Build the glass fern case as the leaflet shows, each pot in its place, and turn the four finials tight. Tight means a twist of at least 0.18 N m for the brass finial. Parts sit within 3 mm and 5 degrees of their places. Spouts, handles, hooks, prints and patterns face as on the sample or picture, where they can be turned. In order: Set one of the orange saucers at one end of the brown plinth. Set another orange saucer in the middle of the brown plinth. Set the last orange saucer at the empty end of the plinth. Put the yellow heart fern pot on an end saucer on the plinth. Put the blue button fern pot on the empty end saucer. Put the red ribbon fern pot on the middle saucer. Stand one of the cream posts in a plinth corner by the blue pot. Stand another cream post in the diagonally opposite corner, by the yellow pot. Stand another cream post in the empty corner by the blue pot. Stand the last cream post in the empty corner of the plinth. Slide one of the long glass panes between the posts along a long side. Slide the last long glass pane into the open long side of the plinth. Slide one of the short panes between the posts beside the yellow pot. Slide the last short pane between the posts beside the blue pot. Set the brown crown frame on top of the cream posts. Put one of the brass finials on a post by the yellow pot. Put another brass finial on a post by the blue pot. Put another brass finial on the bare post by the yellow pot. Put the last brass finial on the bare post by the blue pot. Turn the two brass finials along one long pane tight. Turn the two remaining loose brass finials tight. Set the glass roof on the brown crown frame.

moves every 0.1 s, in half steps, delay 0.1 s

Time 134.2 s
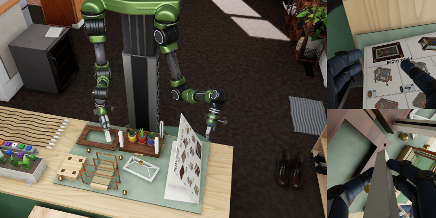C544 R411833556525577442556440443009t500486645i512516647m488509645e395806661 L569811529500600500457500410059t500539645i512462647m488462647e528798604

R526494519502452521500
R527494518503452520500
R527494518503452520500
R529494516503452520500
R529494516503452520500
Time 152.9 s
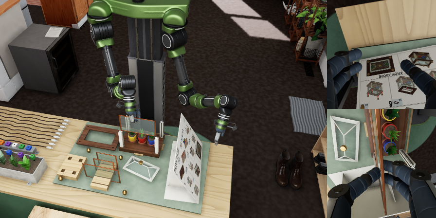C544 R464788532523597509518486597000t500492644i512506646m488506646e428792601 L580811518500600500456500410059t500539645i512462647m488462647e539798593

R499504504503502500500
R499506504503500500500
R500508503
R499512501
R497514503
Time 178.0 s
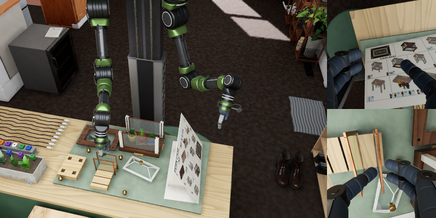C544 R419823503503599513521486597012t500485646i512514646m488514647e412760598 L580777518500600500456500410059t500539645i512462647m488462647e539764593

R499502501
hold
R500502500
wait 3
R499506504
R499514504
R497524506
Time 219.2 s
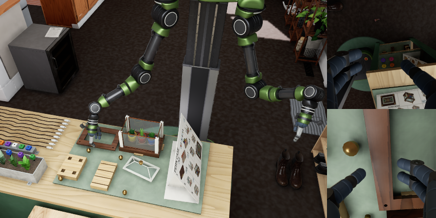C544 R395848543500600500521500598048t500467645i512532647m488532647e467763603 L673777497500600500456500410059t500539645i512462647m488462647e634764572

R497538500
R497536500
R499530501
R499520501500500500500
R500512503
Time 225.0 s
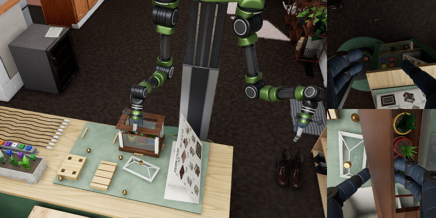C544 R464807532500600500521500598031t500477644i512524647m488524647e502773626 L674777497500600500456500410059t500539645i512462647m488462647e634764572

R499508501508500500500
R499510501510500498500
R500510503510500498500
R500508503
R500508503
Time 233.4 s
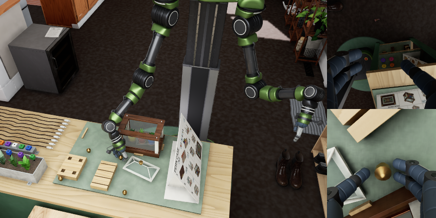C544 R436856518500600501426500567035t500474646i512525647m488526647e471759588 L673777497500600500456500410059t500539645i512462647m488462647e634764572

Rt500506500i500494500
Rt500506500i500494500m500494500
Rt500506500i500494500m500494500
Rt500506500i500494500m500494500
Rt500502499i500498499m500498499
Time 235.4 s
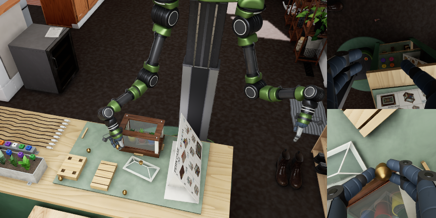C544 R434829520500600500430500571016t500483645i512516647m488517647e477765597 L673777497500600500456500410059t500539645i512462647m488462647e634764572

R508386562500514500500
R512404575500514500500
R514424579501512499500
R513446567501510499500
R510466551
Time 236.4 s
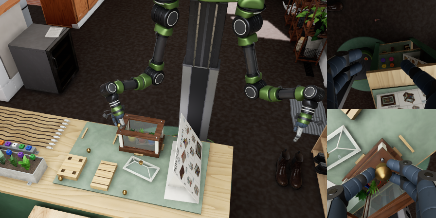C544 R437805537500600500438500579016t500483645i512516647m488517647e486770610 L673777497500600500456500410059t500539645i512462647m488462647e634764572

hold
R500504503
R500508503
R500516503
R499522501
R499526501499502501500t500511496m500489496
R499528501
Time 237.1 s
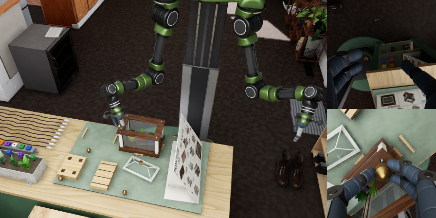C544 R437808537500600500439500579017t500483645i512516647m488517647e486770610 L673777497500600500456500410059t500539645i512462647m488462647e634764572

R500524503
R500518503
hold
hold
hold
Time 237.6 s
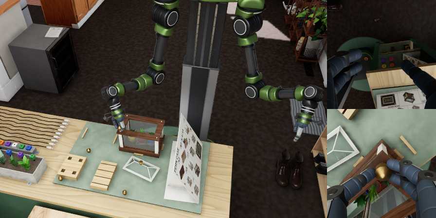C544 R437811538500600500439500579017t500483645i512516647m488517647e487770611 L673777497500600500456500410059t500539645i512462647m488462647e634764572

hold
R500502503
R500504503
R499506501
R499508501500498500500
R499510501
R499510501
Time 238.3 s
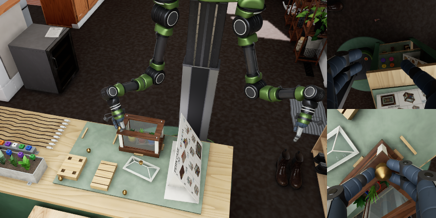C544 R437812538500600500439500579017t500483645i512516647m488517647e487770611 L673777497500600500456500410059t500539645i512462647m488462647e634764572

R500508503
R500506503
hold
hold
Rt500508497i500492497m500493498
R499506501t500502499i500498499m500498499
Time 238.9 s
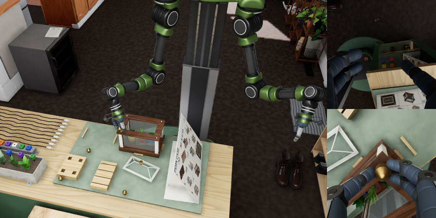C544 R437812538500600500438500579017t500482645i512516647m488517646e487770611 L674777497500600500456500410059t500539645i512462647m488462647e634764572

Rt500499500i500501500m500501500
Rt500498500i500503500m500502500
Rt500497500i500504500m500504500
Rt500496500i500505500m500505500
Rt500494500i500507500m500506500
Ri500505500
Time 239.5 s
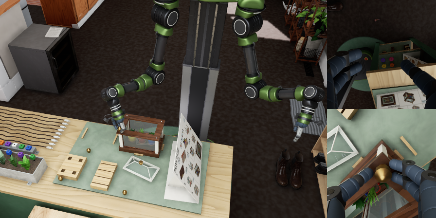C544 R437813538500600500438500579026t500478645i512521647m488522646e487770611 L673777497500600500456500410059t500539645i512462647m488462647e634764572

hold
hold
R500500503
R500494503
R500486503
R500472500
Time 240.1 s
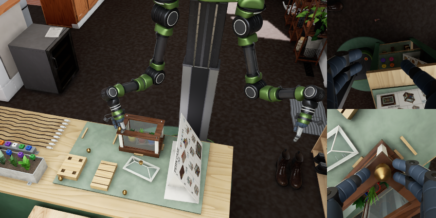C544 R437812538500600500438500579034t500474645i512525647m488525646e487770611 L673777497500600500456500410059t500539645i512462647m488462647e634764572

R500460494500502500500t500499500
R502454480500506500500
R506458462500510500500
R511470436500518500500
R514480412499524501500
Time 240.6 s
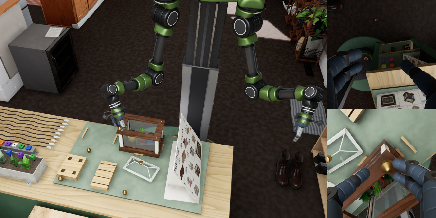C544 R437805534500600500441500581035t500473645i512525647m488525646e486770609 L674777497500600500456500410059t500539645i512462647m488462647e634764572

R518490390499530501500
R520496376499532501500
R521500369499534501500
R521502369499534501500
R521500369497534500500
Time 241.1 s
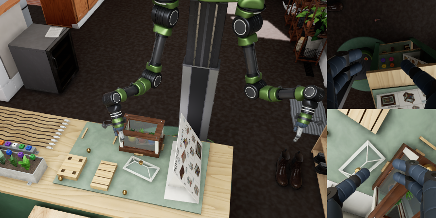C544 R441803508499600501462499592035t500473645i512525647m488525646e482765595 L673777497500600500456500410059t500539645i512462647m488462647e634764572

R520500368496534502500
R520500368496534502500
R520500368497534500500
R518500366497534500500
R517500368499534499500
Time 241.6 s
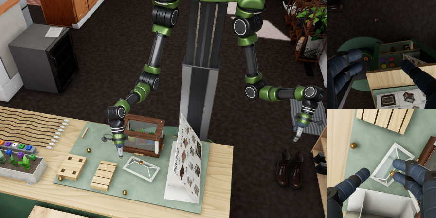C544 R445803483499600500483500598035t500473645i512525647m488525646e480758580 L674777497500600500456500410059t500539645i512462647m488462647e634764572

R515500379499530499500
R514498395499526499500
R510498422499520501500
R507498446499514501500
R502500472
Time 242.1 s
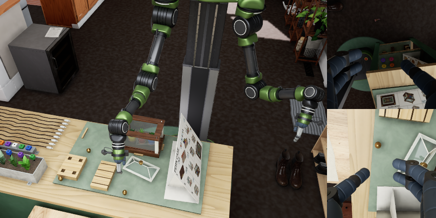C544 R448802461500600501501499600035t500473645i512525647m488525646e478743561 L674777497500600500456500410059t500539645i512462647m488462647e634764572

hold
hold
hold
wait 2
R500508503e498502496 L499508501e503504494
R500520503e498514496 L500518503e503516494
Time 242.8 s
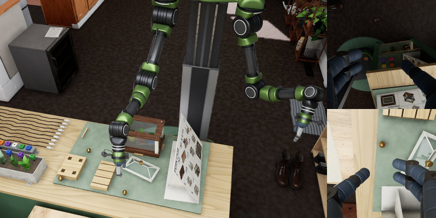C544 R448803458500600500504500600035t500473645i512525647m488525646e478739557 L674777497500600500456500410059t500539645i512462647m488462647e634765572

R499534504e498528496 L500534503e503530494
R500548503e498540496 L500548503e503542494
R499560501e498546496 L499560501e500550497
R499566501e497548494 L499566501e500554497
R499562501e498550496 L499562501e500554497
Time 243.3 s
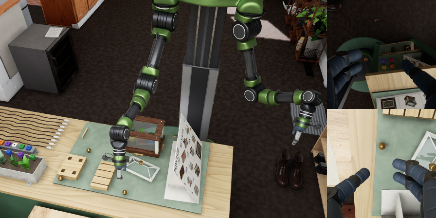C544 R448812458500600500504500600035t500473645i512525647m488525646e478748557 L674787497500600500456500410059t500539645i512462647m488462647e634773573

R499558501e498550496 L500558503e501554496
R500556503e498552496 L499556504e503554494
R500556503e498552496 L499556504e503554494
R500558503e498552496 L500558503e503554494
R500558503e498552496 L499558501e503554494
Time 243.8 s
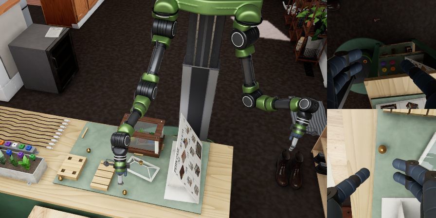C544 R448824458500600500504500600035t500473645i512525647m488525646e478759557 L674798497500600500456500410059t500539645i512462647m488462647e633785573

R499558501e498552496 L499558501e503554494
R499556501e498552496 L499556501e503554494
R497558503e498552496 L500556503e503554494
R499558504e498552496 L500556503e503554494
R499558504e500552497 L500556503e503552494
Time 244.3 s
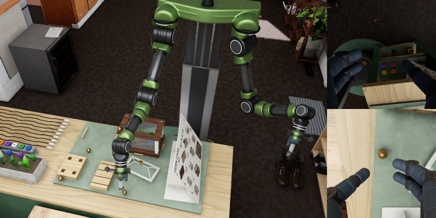C544 R448836458500600500504500600035t500473645i512525647m488525646e478770557 L674810497500600500456500410059t500539645i512462647m488462647e633796573

R500556503e500550497 L499556501e503552494
R499554501e498550496 L499554501e503552494
R499548501e498552496 L499550501e504552493
R499540501e500550497 L500540503e507548490
Re500534497 L500524503e507532490
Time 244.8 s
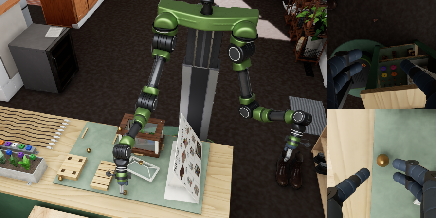C544 R448845458500600500504500600035t500473645i512525647m488525646e477779557 L674820497500600500456500410059t500539645i512462647m488462647e634805573

R500514503 L500512503
hold
hold
hold
R499508501
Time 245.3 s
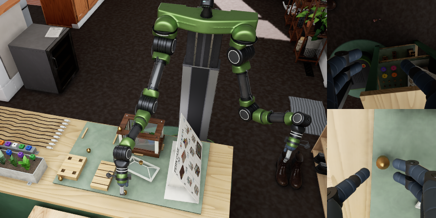C544 R448847458500600500504500600035t500473645i512525647m488525646e478784557 L674822497500600500456500410059t500539645i512462647m488462647e634809572

R499514501
R497526503
R499534504500502500500
R499538504
R499536504
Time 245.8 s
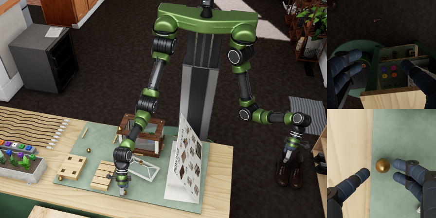C544 R448851458500600500504500600035t500473645i512525647m488525646e477784557 L674822497500600500456500410059t500539645i512462647m488462647e634809572

R500530503
R499522501
hold
hold
hold
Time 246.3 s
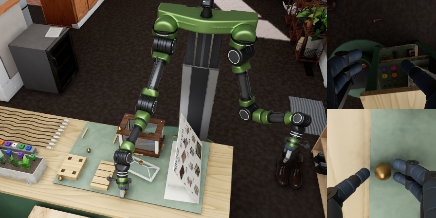C544 R448856459500600500504500600035t500473645i512525647m488525646e477782556 L674822497500600500456500410059t500539645i512462647m488462647e634809572

Rt500504500i500496500m500496500
Ri500495500
Rt500504500i500495500m500496500
Rt500504500i500495500m500496500
Rt500504500i500495500m500496500
Rt500504500i500495500m500496500
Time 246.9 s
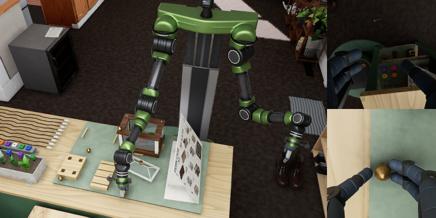C544 R448856458500600500504500600024t500478645i512519647m488520646e477782556 L674822497500600500456500410059t500539645i512462647m488462647e634809572

Rt500504500i500495500m500495500
Rt500499500i500499500m500500501
Rt500504499i500496499m500497499
Rt500510496i500493497m500494497
R500500503t500513495i500491496m500491496
R500494503
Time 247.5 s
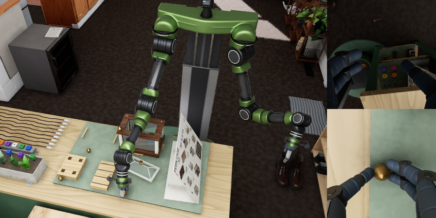C544 R448856458500600500504500600018t500482645i512515647m488517646e477782556 L674822497500600500456500410059t500539645i512462647m488462647e634809572

R500488503t500512496i500490497m500491497
R496478507500500497500
R491470513498498496500
R478462523498496493500t500511496i500490496
R467460538495496490500
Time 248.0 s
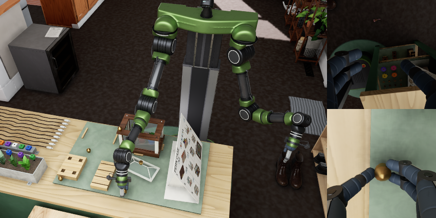C544 R447853459501600500504500600017t500482645i512515647m488517646e477784557 L674822497500600500456500410059t500539645i512462647m488462647e634809572

R451458558492494485500
R437460576491492480500
R424458593489490476500
R416456605486488474500
R416454613485486472500
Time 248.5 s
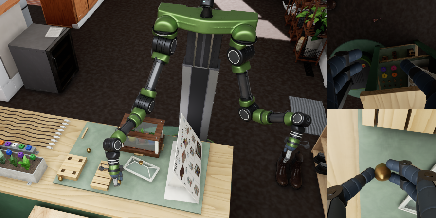C544 R436844472513599495499506600017t500482645i512515646m488517646e470793571 L674822497500600500456500410059t500539645i512462647m488462647e634809572

R419452619485486472500
R432452622485488475500
R447448623487490479500
R481446619488492486500
R516444611491492495500
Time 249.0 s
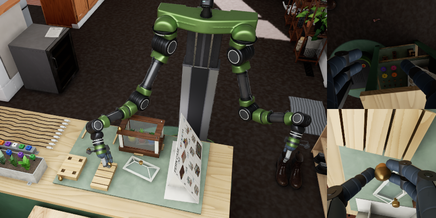C544 R423835493529595487493516599017t500482645i512515646m488517646e463798582 L674822497500600500456500410059t500539645i512462647m488462647e634809572

R558444593497494503500
R593446576500496511500
R619448557506496517500
R633450545509496520500
R640450535511494521500
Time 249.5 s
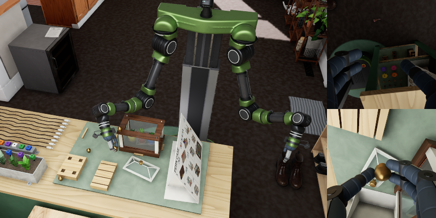C544 R436822513525596485488518598017t500482645i512515646m488517646e476809596 L674822497500600500456500410059t500539645i512462647m488462647e634809572

R642452532511492521500
R644454531509490520500
R644456531509490520500
R644458534510488518500
R640460535510486518500
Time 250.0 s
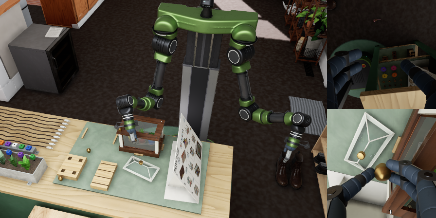C544 R465813519511599493480509598017t500482645i512515646m488517646e489813600 L674822497500600500456500410059t500539645i512462647m488462647e634809572

R630462534509486517500
R613468532507486513500
R589476526506490508500
R561484519506492505500
R533492512503496503500
